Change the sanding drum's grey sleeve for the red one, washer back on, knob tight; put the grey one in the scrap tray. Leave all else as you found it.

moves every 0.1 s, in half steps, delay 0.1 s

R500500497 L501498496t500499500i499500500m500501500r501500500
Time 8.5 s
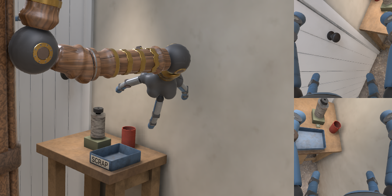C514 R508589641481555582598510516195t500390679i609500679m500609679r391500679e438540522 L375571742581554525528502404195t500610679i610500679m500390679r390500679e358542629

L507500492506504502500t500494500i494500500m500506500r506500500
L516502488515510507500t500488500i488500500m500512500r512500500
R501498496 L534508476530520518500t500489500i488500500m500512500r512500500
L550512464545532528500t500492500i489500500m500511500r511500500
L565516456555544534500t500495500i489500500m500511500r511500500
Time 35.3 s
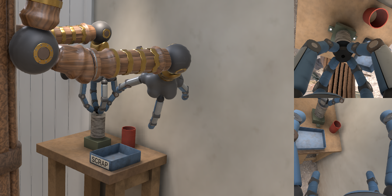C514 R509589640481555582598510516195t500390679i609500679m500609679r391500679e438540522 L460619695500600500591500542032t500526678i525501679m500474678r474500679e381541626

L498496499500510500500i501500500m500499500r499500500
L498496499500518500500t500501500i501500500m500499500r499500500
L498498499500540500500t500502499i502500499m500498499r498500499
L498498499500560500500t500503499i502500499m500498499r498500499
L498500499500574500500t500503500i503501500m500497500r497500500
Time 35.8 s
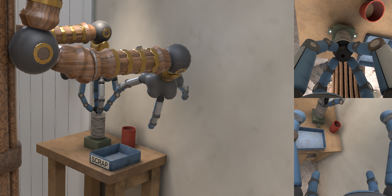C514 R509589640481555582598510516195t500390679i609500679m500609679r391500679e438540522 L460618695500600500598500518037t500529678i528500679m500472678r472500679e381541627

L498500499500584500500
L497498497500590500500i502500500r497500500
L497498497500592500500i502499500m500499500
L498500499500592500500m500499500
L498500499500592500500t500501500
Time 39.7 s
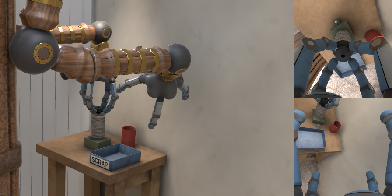C514 R509589640481555582598510516195t500390679i609500679m500609679r391500679e438540522 L460619695500600500544500590044t500532679i532500679m500468678r468500679e378541629

L498500499500488500500t500495500i495500500m500504500r505500500
L498500499500480500500t500496500i495500500m500504500r504500500
L497500497502462501500t500501500i495500500m500504500r499500500
L497498497502442501500t500499499i498500499m500501499r502500499
L500498497500426500500t500493496i491500495m500509495r511501495
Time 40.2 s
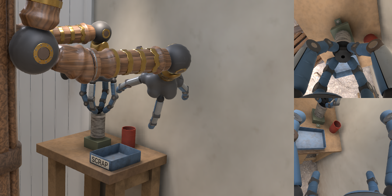C514 R509589640481555582598510516195t500390679i609500679m500609679r391500679e438540522 L459619695500600500526500596035t500527679i526500679m500472679r472500679e379541629

L500498497500416500500t500486493i484499490m500516491r520501490
L498498499500410500500t500483492i478499488m499521489r524501487
L498496499500408500500
L498496499500408500500r523502488
L498496499501406498500
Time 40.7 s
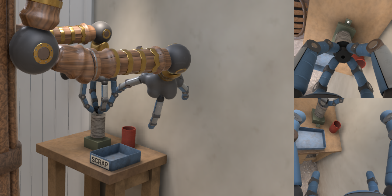C514 R509589640481555582598510516195t500390679i609500679m500609679r391500679e438540522 L459619695499600500449500586031t500525678i524500678m500474677r474499678e379541629

L498496499501406498500
L500496500500406500500
L500496500500408500500
L500496500500408500500
L497496500498406499500
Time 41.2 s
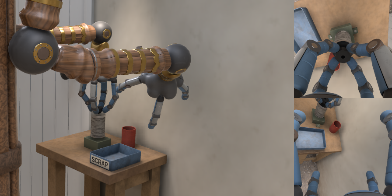C514 R509589640481555582598510516195t500390679i609500679m500609679r391500679e438540522 L459619695499600500401499513031t500525678i525500678m500474677r474499678e379541628

L497496500498406499500
L497496500500408500500m497521489r522503488
L497496500500408500500
L497496500500406500500
L497496500500406500500
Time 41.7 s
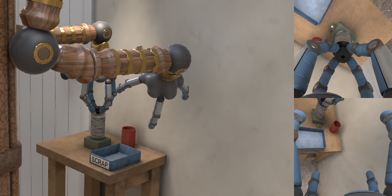C514 R509589640481555582598510516195t500390679i609500679m500609679r391500679e438540522 L460619695500600499428499430031t500525678i525500678m500474678r474500678e380541628

L497496500500406500500
L497496500500406500500
L496496499502408501500
L496496499502408501500
L496496499501406498500
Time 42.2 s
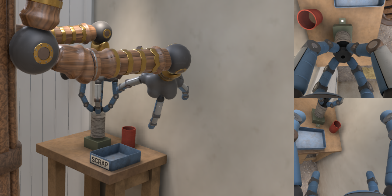C514 R509589640481555582598510516195t500390679i609500679m500609679r391500679e438540522 L460619695500600499511499401031t500525678i524500678m500474677r474500678e380541628

L496496499501406498500
L496496499500406500500
L496496499500408500500
L496496499500408500500
L496496499500406500500
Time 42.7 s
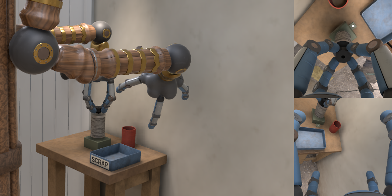C514 R509589640481555582598510516195t500390679i609500679m500609679r391500679e438540522 L460619695500600500585499447031t500525678i524500678m500474677r474500678e380541627

L497496497500406500500
L497496497500410500500i480500489m498519490r523502488
L497496497500412500500
L497496497500440500500
L497496497500476500500
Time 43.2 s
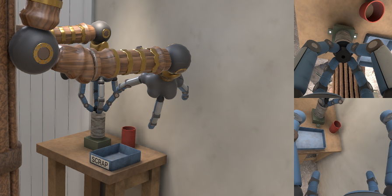C514 R509589640481555582598510516195t500390679i609500679m500609679r391500679e438540522 L460619695501600500595499532031t500525678i524500678m499474677r474500678e380542626

hold
hold
L497496497500504503500t500490495i487501493m499513494r516502492
L497496497502506501500t500498499i497500499m500503499r504500499
L498498496500512500500t500501500i501500500m500499500r499500500
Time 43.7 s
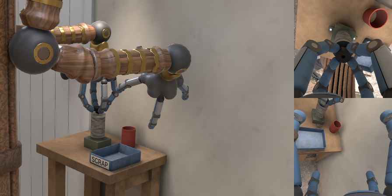C514 R509589640481555582598510516195t500390679i609500679m500609679r391500679e438540522 L459619695500600500591500541031t500525679i524500678m499474678r474501678e381542627

L498498496500520500500t500501500i501500500m500499500r499500500
L498498499500540500500t500501499i501500499m500498499r498499499
L498498499500558500500t500502499i502500499m500498499r498499499
L498498499500564500500t500503500i503500500m500496500r496499500
L498498499500566500500t500503500i503501500m500498500r497500500
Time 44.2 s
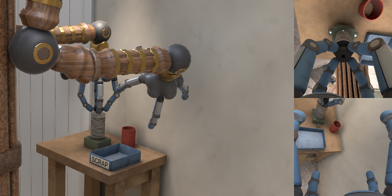C514 R508589640481555582598510516195t500390679i609500679m500609679r391500679e438540522 L459618695500600500599500512037t500529678i527500678m499472677r471500678e380542627

L498500499500576500500r499500500
L498500499500586500500i502500500m501499501
L498498499500592500500r500500501
L498498499500594500500
L498498499500592500500m500499500
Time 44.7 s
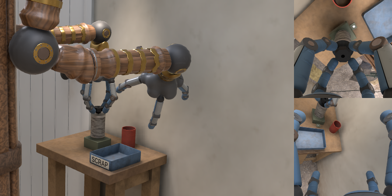C514 R509589640481555582598510516195t500390679i609500679m500609679r391500679e438540522 L459619695500600500579500439043t500532678i531500678m500469678r469500679e380541627

L497498500500592500500i501500501m500499501
L498498499500594500500
L498498499500594500500
L498498499500592500500
L498500499500592500500
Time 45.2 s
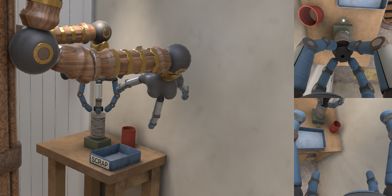C514 R509589640481555582598510516195t500390679i609500679m500609679r391500679e438540522 L459618695500600500501500400044t500532678i532500679m500468679r468500679e380541627

L498500499500592500500
L498498499500592500500
L498498499500592500500
L498498499500594500500
L498498499500594500500
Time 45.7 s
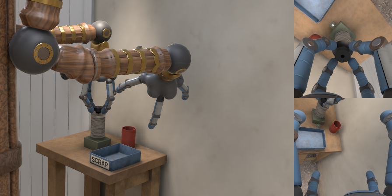C514 R509589640481555582598510516195t500390679i609500679m500609679r391500679e438540522 L459619695500600500423500437044t500532678i532500679m500468679r468500679e380541628

L498498499500592500500
L498498499500592500500
L498500499500592500500
L498500499501592498500
L498498499501594498500
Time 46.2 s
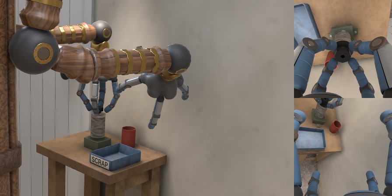C514 R509589640481555582598510516195t500390679i609500679m500609679r391500679e438540522 L459619695499600500402500522044t500532678i532500679m500468679r468500679e380541628

L498498499500594500500
L498498499500592500500
L498498499500590500500
L498498499500580500500
L498498499501564498500
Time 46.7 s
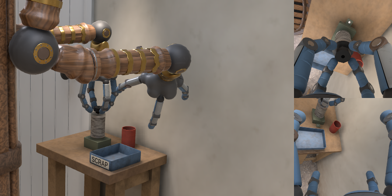C514 R509589640481555582598510516195t500390679i609500679m500609679r391500679e438540522 L459618695500600500456500590044t500532678i532500679m500468679r468500679e379541629

L498500499501536498500
hold
L498498499
L498498499500500500500
hold
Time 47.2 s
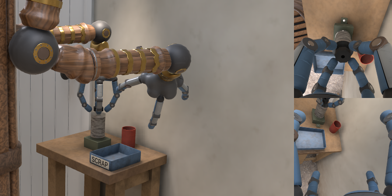C514 R509589640481555582598510516195t500390679i609500679m500609679r391500679e438540522 L459619695500600500486500599044t500532678i532500679m500468679r468500679e379541628

hold
L500498497500496500500t500498501i496500500m500504500r504500500
L500498497500492500500t500496501i494500500m500506500r506500500
L500498497500488500500t500495500i494500499m500506499r506500499
L498498499500482500500t500494499i494500499m500506499r507500499
L498498499500462500500t500499499i499500499m500506499r501500499
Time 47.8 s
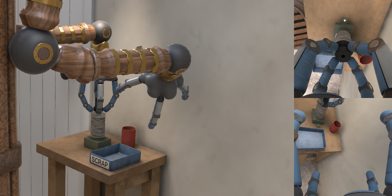C514 R509589640481555582598510516195t500390679i609500679m500609679r391500679e438540522 L460618695500600500480500598036t500528679i528500679m500473679r473500680e379541628

L498498499500440500500t500496498i495500497m500505497r506501497
L497498497500422500500t500490495i486499493m499513493r514501493
L498498499500412500500t500484492i478499488m499521488r522501488
L498496499500408500500t500483492i477499488m499522488r524501487
L498496499500406500500t500484492m499522488
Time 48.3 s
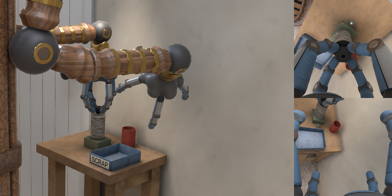C514 R509589640481555582598510516195t500390679i609500679m500609679r391500679e438540522 L460619695500600500428500569031t500526678i525500678m500475678r474499679e380541628

L498496499500406500500
L498496499500408500500
L497496497500408500500
L497496497500406500500
L498496499500406500500
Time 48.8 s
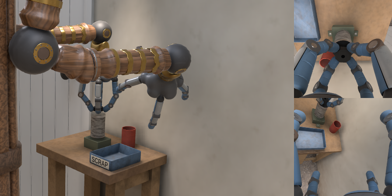C514 R509589640481555582598510516195t500390679i609500679m500609679r391500679e438540522 L460619695500600500401500486031t500525678i525500678m500475678r475499679e380541628

L498496499500408500500
L497496497500408500500
L497496497500406500500
L498496499500406500500r523503487
L498496499500406500500
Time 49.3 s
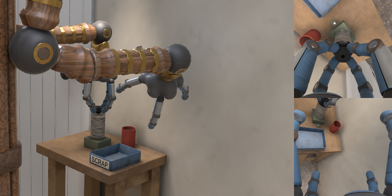C514 R509589640481555582598510516195t500390679i609500679m500609679r391500679e438540522 L460619695500600500450500413031t500525678i525500678m500475678r475499679e380541627

L497496497500408500500
L497496497501408498500
L497496497501406498500
L498496499500406500500
L500496497500408500500
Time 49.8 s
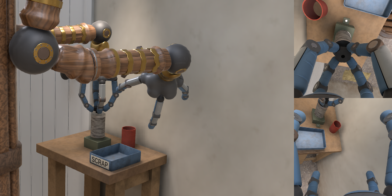C514 R509589640481555582598510516195t500390679i609500679m500609679r391500679e438540522 L460619695500600500537500407031t500525678i525500678m500475678r475499678e380542627

L500496497500408500500
L497498497498406499500
L498498499500406500500
L498496499500432500500
L498490499501472498500
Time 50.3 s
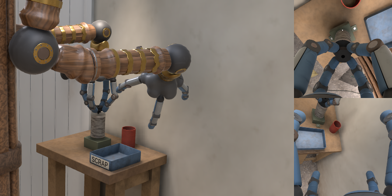C514 R509589640481555582598510516195t500390679i609500679m500609679r391500679e438540522 L460618695500600500596500472031t500525678i525500678m500475678r475500678e381541627

L497490497m498522488
L497494497500500500500
hold
hold
L498496499
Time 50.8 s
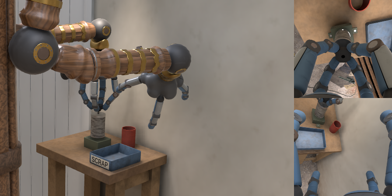C514 R509589640481555582598510516195t500390679i609500679m500609679r391500679e438540522 L459617695500600500599500484031t500525678i525500678m499475678r475500678e381542626

L498486499
L496476499500502500500
L486470501504510498500
L469470502508518497500i479501489m500522488r524501487
L439484506512516492500
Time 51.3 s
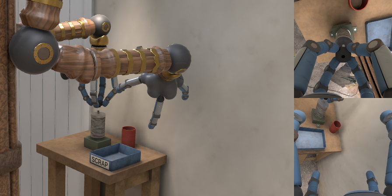C514 R509589640481555582598510516195t500390679i609500679m500609679r391500679e438540522 L458612695501600501598499481031t500525678i525499678m499475678r475501678e379542625

L411504511518512489500
L399520513520510489500
L400532514518508492500e442500423
L414552513511510496500
L433574510504510501500
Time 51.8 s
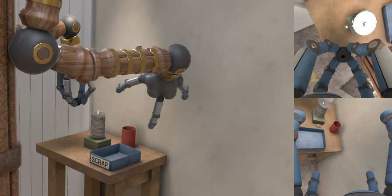C514 R508589640481555582598510516195t500390679i609500679m500609679r391500679e438540522 L436614699511598515595495469031t500525678i525499678m499475678r475501678e363543608

L459592507493508508500
L482600506487508512500i479502489m501522488r524500487
L495596503484506512500
L498590499484504512500
L498568499486504509500
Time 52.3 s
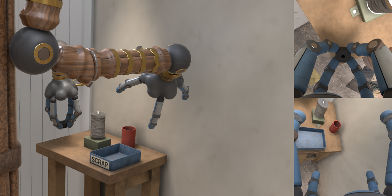C514 R509589641481555582598510516195t500390679i609500679m500609679r391500679e438540522 L426640701505600507592498461031t500525678i525500678m500475678r475500678e366544612

L498546499492504506500
L498530496
L500520497
L498510499
hold
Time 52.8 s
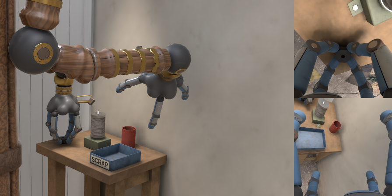C514 R508589640481555582598510516195t500390679i609500679m500609679r391500679e438540522 L426653700499600500591501459031t500525678i525500678m500475678r475500678e371543621

hold
R493502505497498495500t500505500i495500500m500495500r505500500 L498500499500498500500t500492496i489501495m500512494r512500494
R484506510494496489500t500511500i489500500m500489500r511500500 Lt500499500i499500500m500501500r501500500
R473512516487492481500t500511500i489500500m500489500r511500500 Lt500501500i501500500m500499500r499500500
R465516522483488474500t500509500i489500500m500489500r511500500 Lt500501500i501500500m500499500r499500500
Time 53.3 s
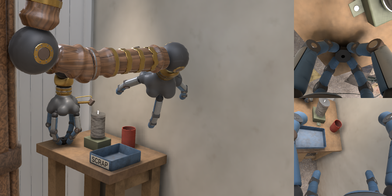C514 R507590642482557580598506518187t500396679i603500679m500603679r397500679e438540522 L426653701500600500591501460032t500526679i526500679m500474678r474500679e371543621

R459518526480486472500t500506500i489500500m500489500r511500500 Lt500502499i502500499m500498499r498500499
R458518527478484470500t500505500i489500500m500489500r511500500 L498498499t500503499i502500499m500498499r498500499
R458520527478484470500t500506500i489500500m500489500r511500500 L501486498t500509500i509500500m500491500r490500500
R461520527478482473500t500507500i489500500m500489500r511500500 L501472498t500513501i514500501m500486501r486500501
R459518526477482475500t500508500i489500500m500489500r511500500 L498464499501500498500t500511501m500487501r488500501
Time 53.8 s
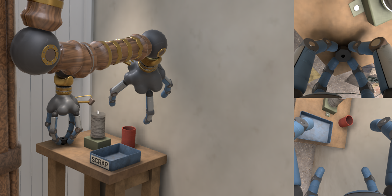C514 R497596649490575565593485532157t500409679i586500679m500586679r414500679e439540521 L426652701499600500591501460042t500532678i530500678m500470678r470500678e371543621

R459518526477482475500t500508500i489500500m500489500r511500500 L497460497503500497500t500506500
R458520527476480476500t500509500i489500500m500489500r511500500 L500446497508500494500i503500500r497500500
R458520527474480478500t500509500i489500500m500489500r511500500 L498432496514500491500
R461520527476480479500t500509500i488500500m500488500r512500500 L501418496518500489500
R463520524477480480500t500509500i488500500m500488500r512500500 L507408495519500487500
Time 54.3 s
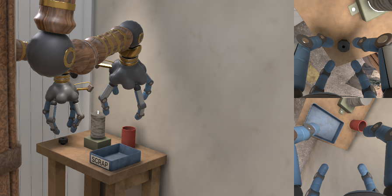C514 R486603656499589545580474554126t500423679i569500679m500569679r431500679e447542528 L426639701504600506591499459065t500542679i542500679m500457679r458500679e366544612

R471514518482484487500t500510500i488500500m500488500r512500500 L525408493514500491500
R480508511488490492500t500511500i487500500m500487500r513500500 L545414491508500494500
Rt500512500i493500500m500489500r511500500 L567430490500500500500
Rt500513500i494500500m500494500r506500500 L583448487491500508500
Rt500513500i496500500m500497500r503500500 L594466486484500512500
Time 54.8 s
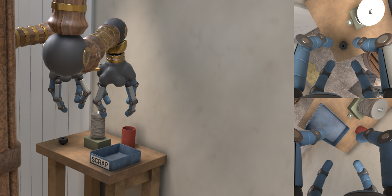C514 R479607660505595532570474567091t500439679i551500679m500550679r450500679e454543536 L435616699511598516591496459066t500542679i542500679m500457679r457500679e362543606

Rt500504499i492500498m500493498r507500498 L597480486481500513500
Rt500511496i481500494m500481494r519500494 L583498487482502511500
R498498499t500503499i498500499m500498499r502500499 L562516490485502508500
Rt500509498i492500497m500493497r507500497 L533534492492500503500
Rt500498502i510500503m500510503r490500503 L511544494497500500500
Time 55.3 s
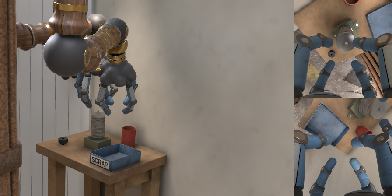C514 R480607660505595532570474567061t500455677i537500676m500536676r464500676e454543536 L458613696500600501591500459066t500543679i542500679m500457679r457500679e379542626

L501542496
L498530499
Rm500504501r496500501 L498516499
hold
hold
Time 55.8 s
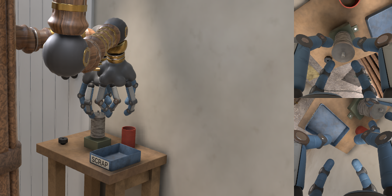C514 R479606660505595532570474567073t500453679i546500679m500546679r454500679e454543536 L459623695500600500591500459066t500543679i542500679m500457679r457500679e381541628

hold
hold
hold
R498498496
hold
hold
